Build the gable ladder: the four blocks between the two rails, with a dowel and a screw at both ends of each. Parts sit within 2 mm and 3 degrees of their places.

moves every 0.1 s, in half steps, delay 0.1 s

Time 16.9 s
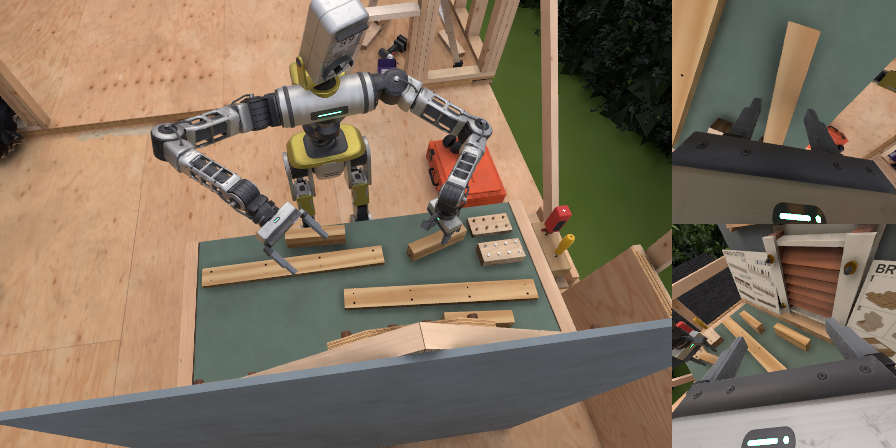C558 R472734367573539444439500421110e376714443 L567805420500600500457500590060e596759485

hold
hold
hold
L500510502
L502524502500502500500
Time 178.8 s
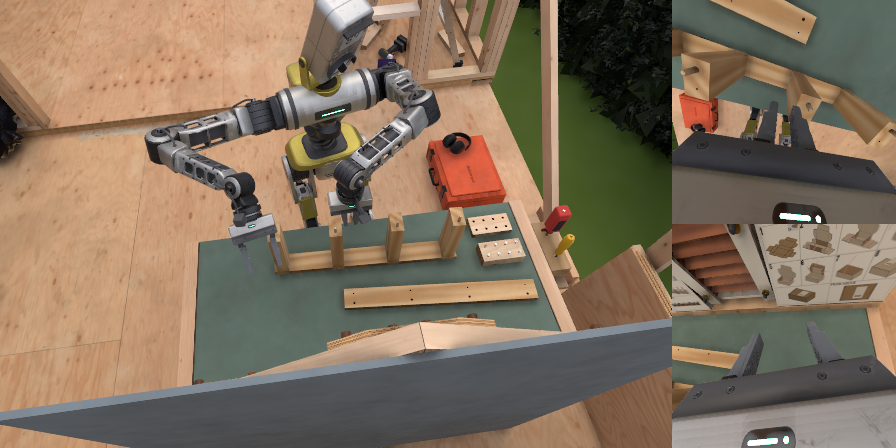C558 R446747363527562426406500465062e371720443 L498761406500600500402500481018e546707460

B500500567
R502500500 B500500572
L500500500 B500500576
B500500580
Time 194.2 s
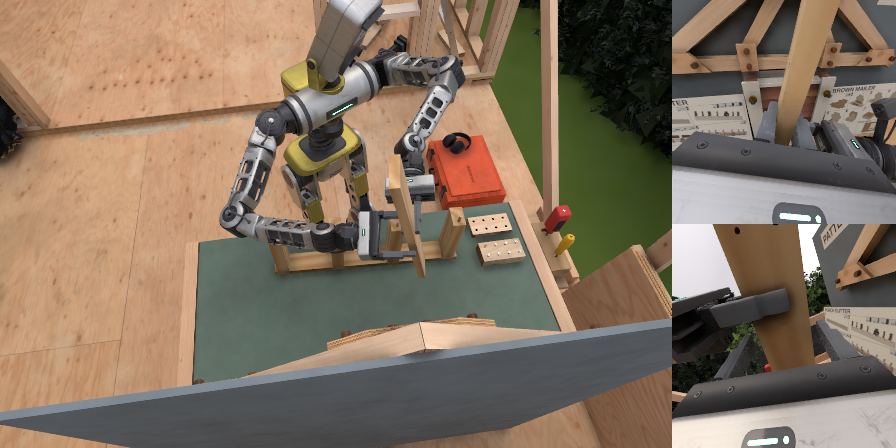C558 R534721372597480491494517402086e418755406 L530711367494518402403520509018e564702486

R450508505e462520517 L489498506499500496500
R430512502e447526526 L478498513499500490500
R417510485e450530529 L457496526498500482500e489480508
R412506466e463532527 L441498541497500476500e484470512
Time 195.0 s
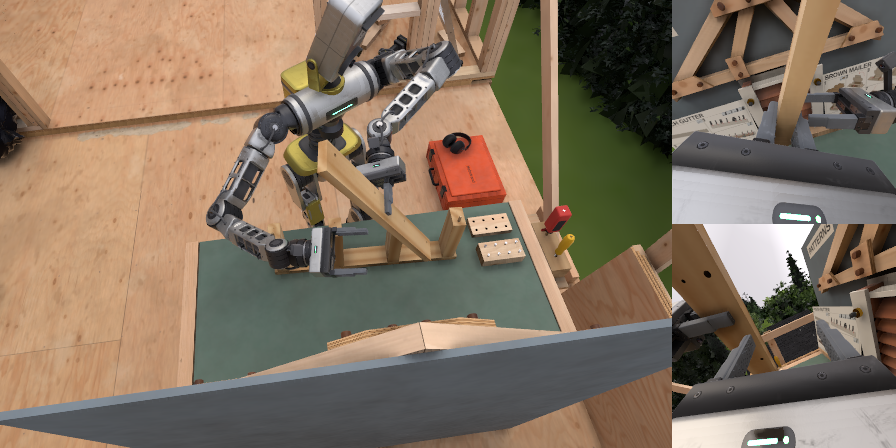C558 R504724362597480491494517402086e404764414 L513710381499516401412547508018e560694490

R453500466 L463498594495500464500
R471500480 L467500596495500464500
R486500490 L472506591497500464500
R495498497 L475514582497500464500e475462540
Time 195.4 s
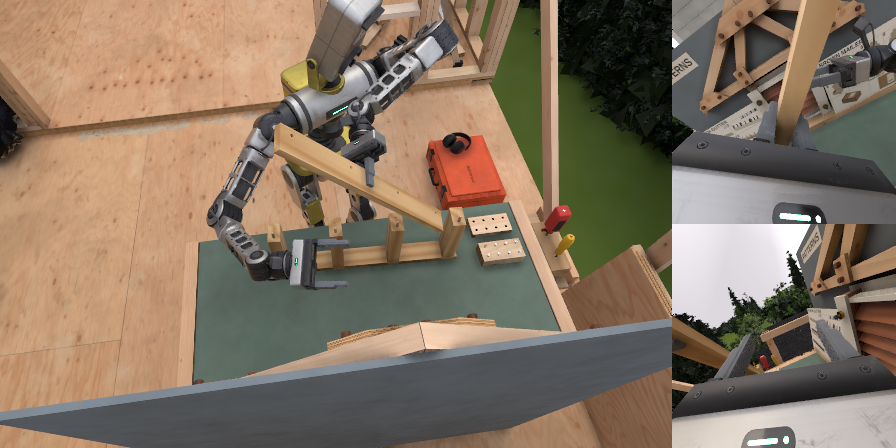C558 R494724355597480491494517402086e404765415 L505711401503513401428569507018e557684499

L480528572497500464500e470470528
L484542559497500464500e466478515
L488556544497500464500
L491568534495500462500
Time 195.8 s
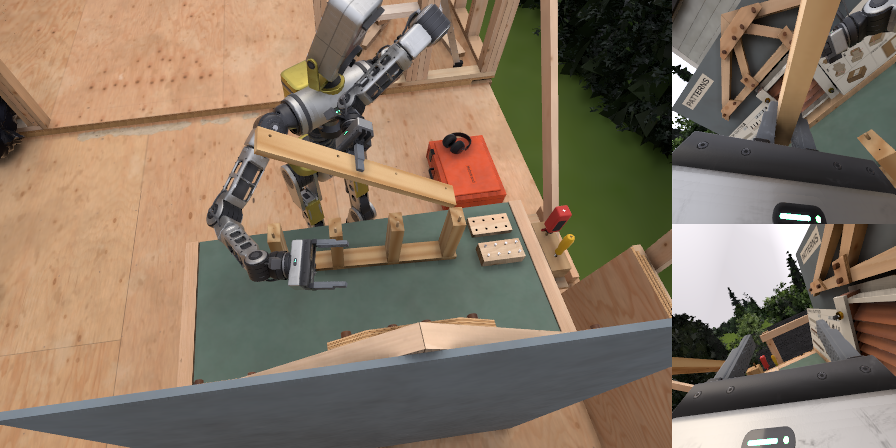C558 R494724355597480491494517402086e404765415 L501718415505509401449586505018e551678505

L495582521497500462500e446508463
L497592510497498464500e439518452
L499598504497498464500e448538435
L500600502497500464500e472564419
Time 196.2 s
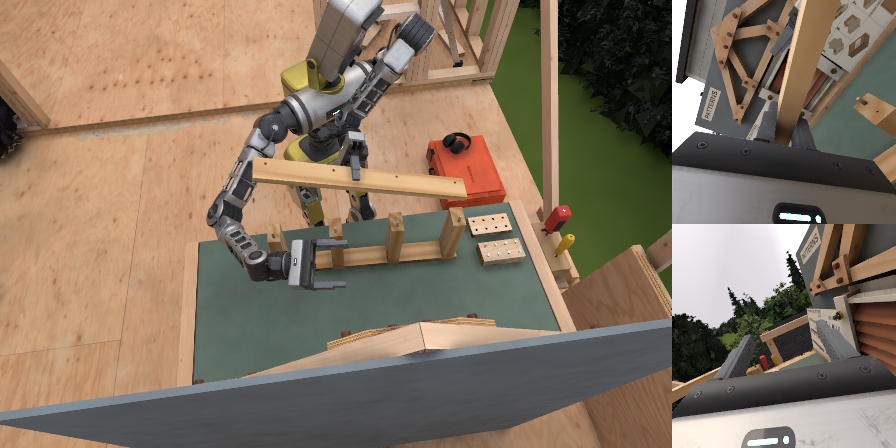C558 R494724355597480491494517402086e404765415 L500736419507504400473596502018e541679498

L502594500498500468500e491576419
L502582500498500472500e497576432
L500558500497500480500e498558454
L498534500498500488500e498536474
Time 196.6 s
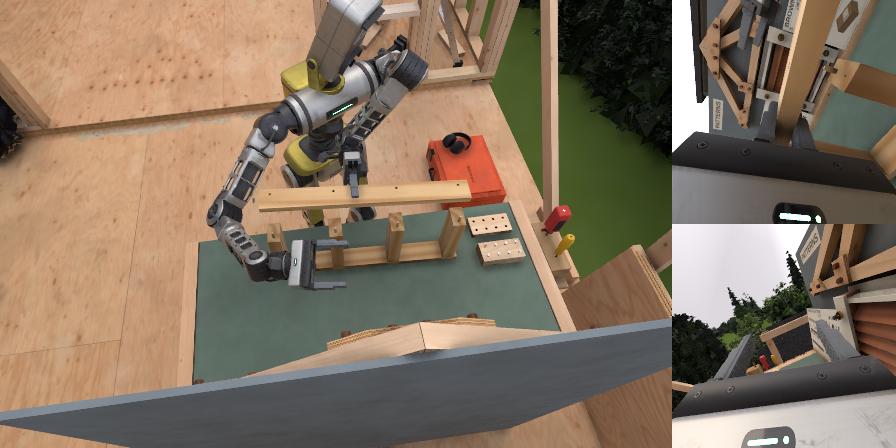C558 R494724355597480491494517402086e404765415 L500756419507500400497600500018e537696480

L500514500499500494500e498518488
L500504500
hold
hold
R503502504503502504500
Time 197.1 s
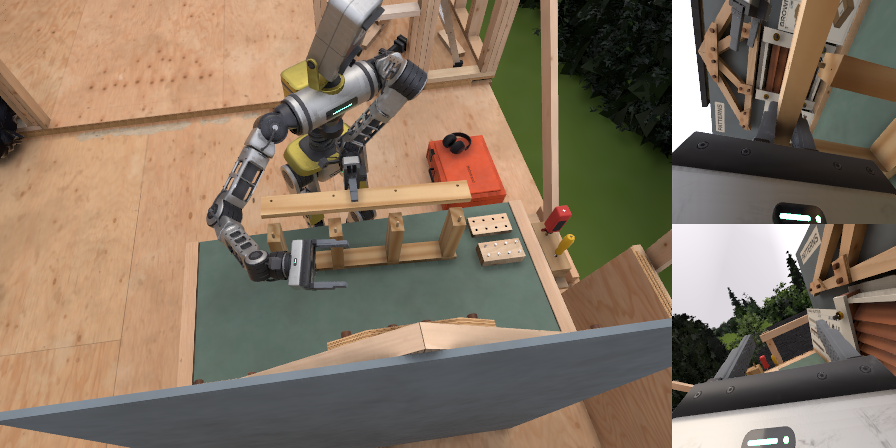C558 R494724355597480491494517402086e404765415 L500758419507500400500600500018e536699478

R505504507505506507500
R506508515510508515500 L500498502
R509512523517512520500
R512512527521514523500
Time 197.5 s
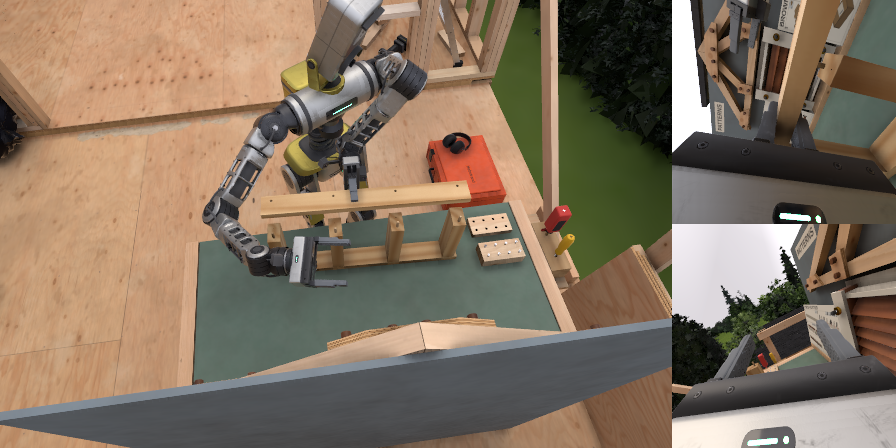C558 R495725357598488485488522403086e398760417 L500758419507500400500600500018e536699478

R514514530522516527500
R512514531522516527500
R510516531524516527500
R510518531524516527500
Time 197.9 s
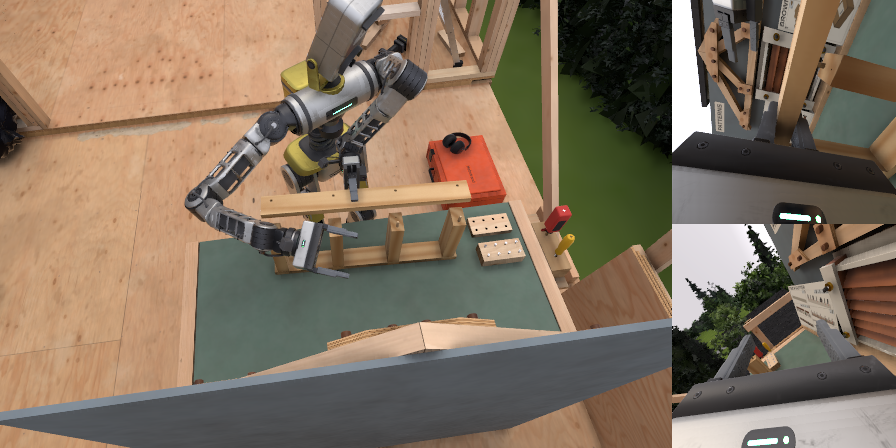C558 R498728363597507475474532409086e392750418 L500758420507500400500600500018e536699478

R511516533524516527500
R511516533524518527500
R510516531524518527500
R510516531524516527500
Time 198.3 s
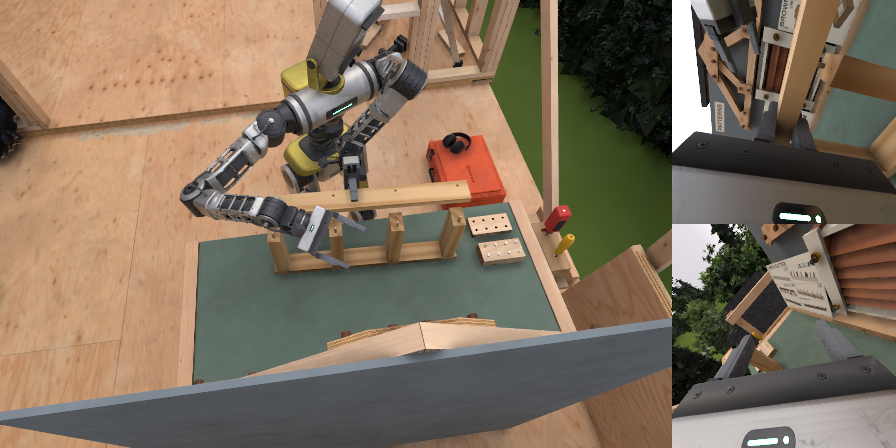C558 R501732370588533466454541421086e394743416 L500758420507500400500600500018e536699478

R509516533524516527500
R509516533522518527500
R509514535522518527500
R507514535524516527500
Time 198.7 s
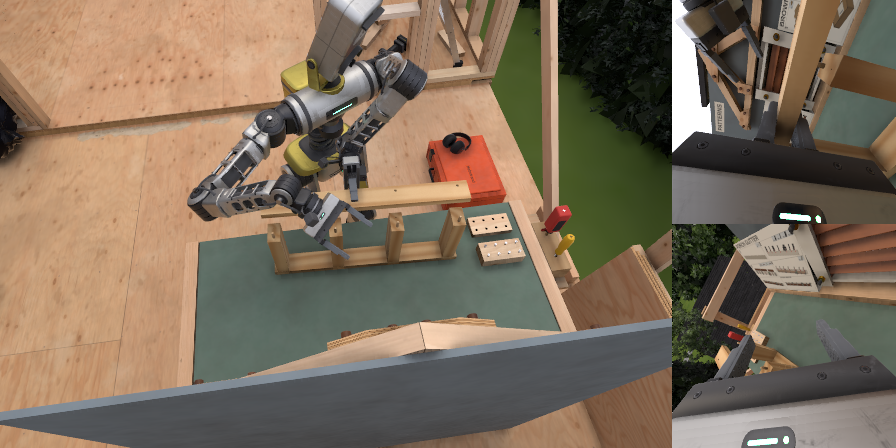C558 R502735376577553463439542433086e400742412 L500758420507500400500600500018e536699478

R507516535524516527500
R507514535522516527500
R507514537522516529500
R507514537524516529500
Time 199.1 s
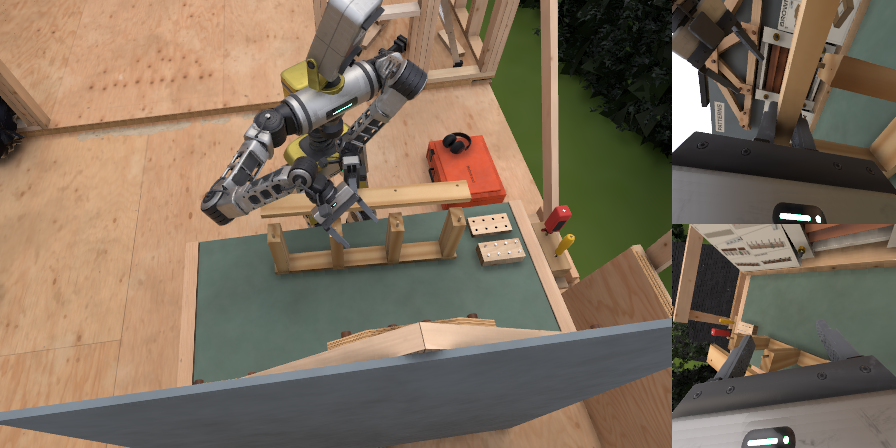C558 R504738385557574466422538451086e415737406 L500758420507500400500600500018e536699478

R507514537524516527500e555472486
R505512538522516527500e553470491
R505512538522516527500e550464495
R508512539524516527500e544456500
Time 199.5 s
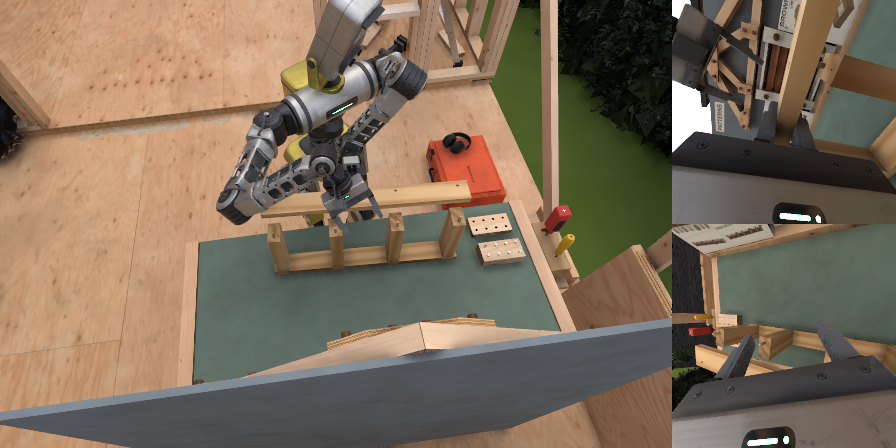C558 R505740392540588473411529465086e424732403 L500758420507500400500600500018e536698478

R508510539524516527500e541446504
R506510540522516527500e537450507
R506510540522516525500e538452509
R505508538522516525500e534460509
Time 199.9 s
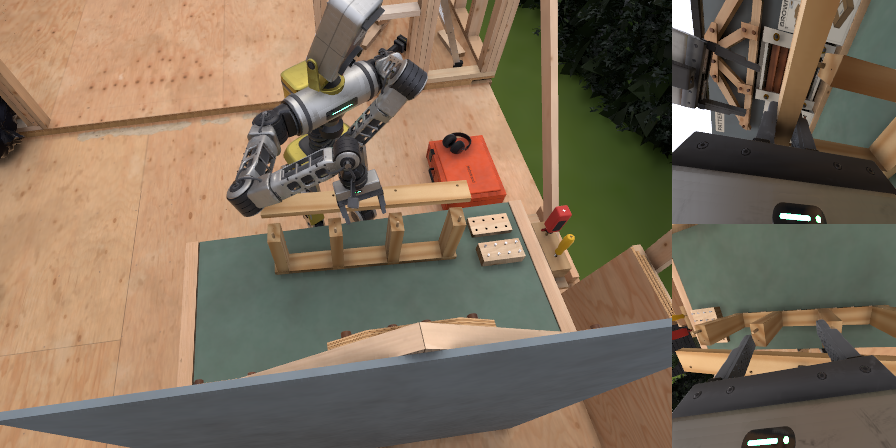C558 R507743400518597485403515480086e433722404 L500758420507500400500600500018e537699478

R504506532519514522500e534466509
R503504524514510516500e525476509
R502504516507506509500e515484506
R501502508505502503500e506492503
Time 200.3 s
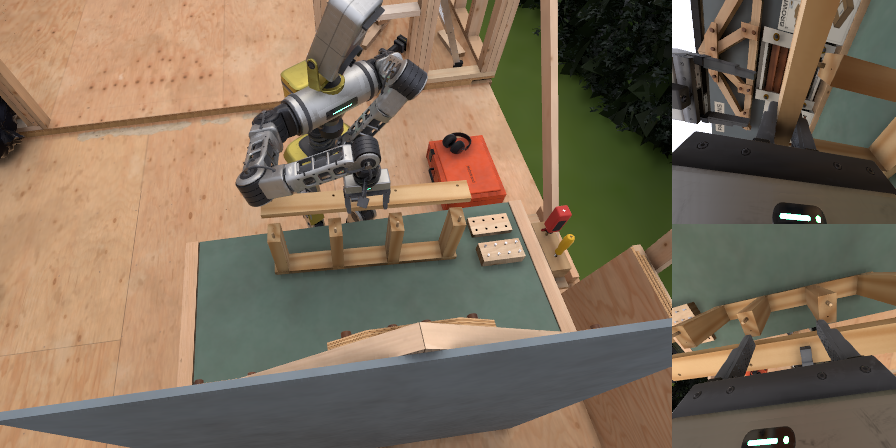C558 R508744407502600498400502491086e439715406 L500758420507500400500600500018e537699478

hold
R500500500500500500500
hold
hold
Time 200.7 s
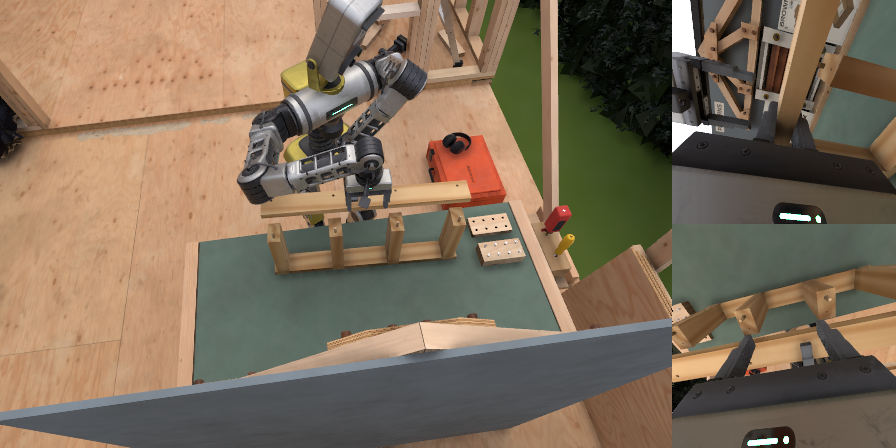C558 R508745407500600500400500492086e440714406 L500758420507500400500600500018e537699478

L501498490e506506497
L501500480e513512494
L503502465500498498500e523522491
L502502455e529530488
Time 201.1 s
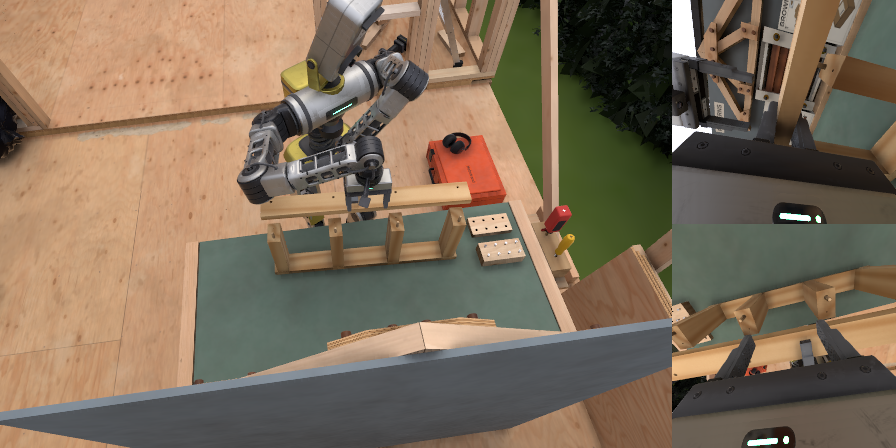C558 R508745408500600500400500492086e440714406 L500758417507500400500600500018e538700478

L501500451e531534488
L502502457e529534488
L502508471e521532489
L500512486e513526490
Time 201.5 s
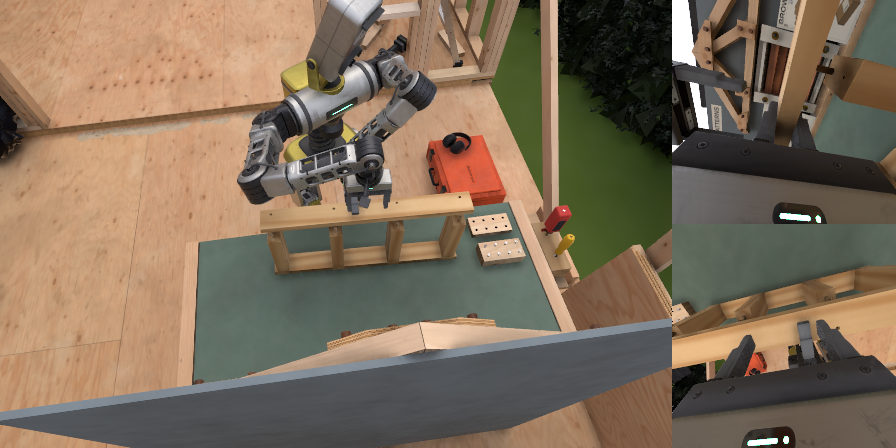C558 R508745408500600500400500492086e440714406 L500759408508500400500600500018e544707475

R500500500 L499510496
hold
hold
hold
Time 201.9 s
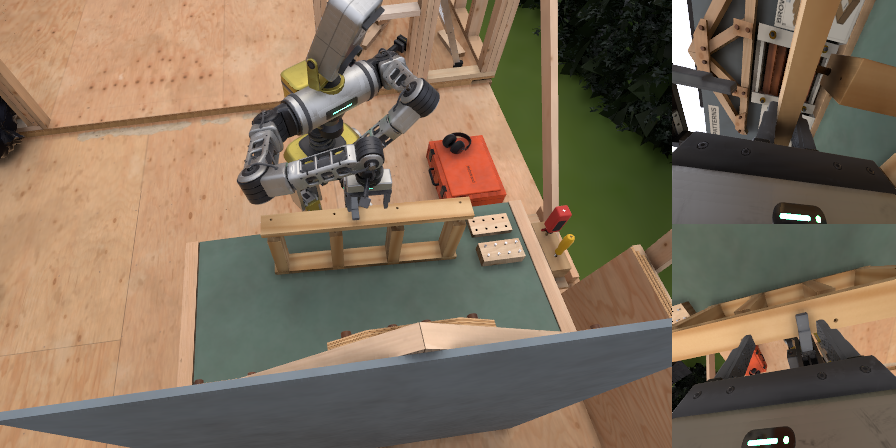C558 R508745407500600500400500492086e440713406 L500761406508500400500600500018e546710474

hold
hold
L500496500
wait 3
L500502502e506508499
L500508502e510518497
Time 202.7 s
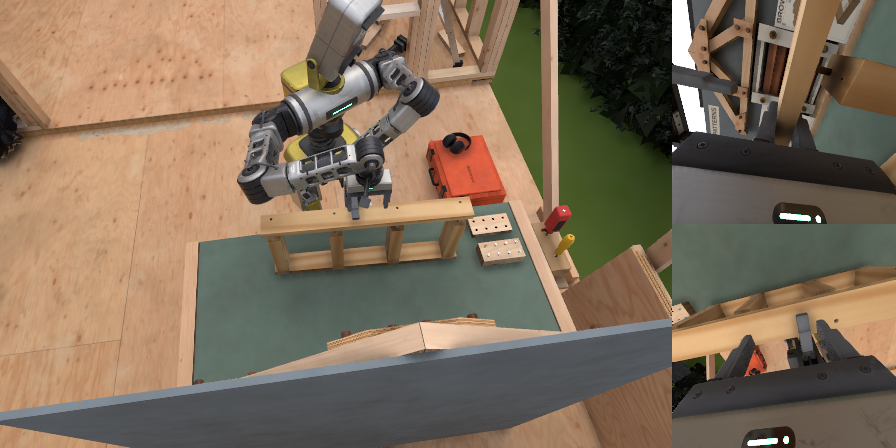C558 R508745407500600500400500492086e440713406 L500761406508500400500600500018e546710474

L500514500e511524494
L500514500e511526492
L500516500e511526492
L500518500e511524494
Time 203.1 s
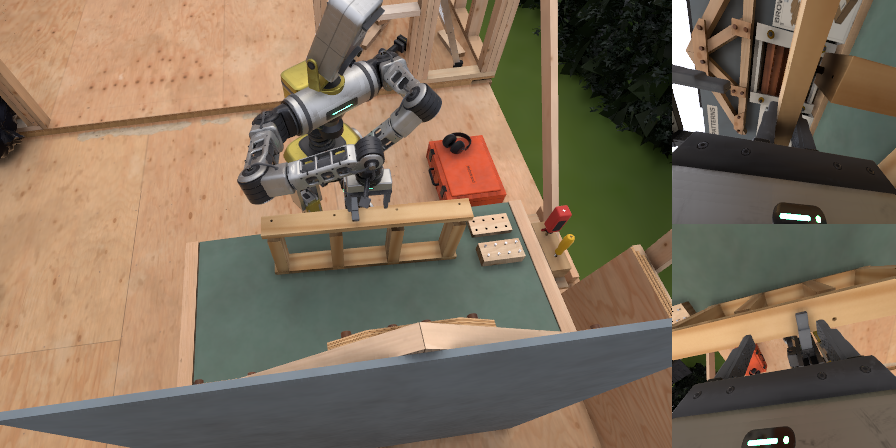C558 R508745407500600500400500492086e440714406 L500763406508500400500600500018e548715473

L500522500e509528495
L500526500e507528495
L500526500
hold
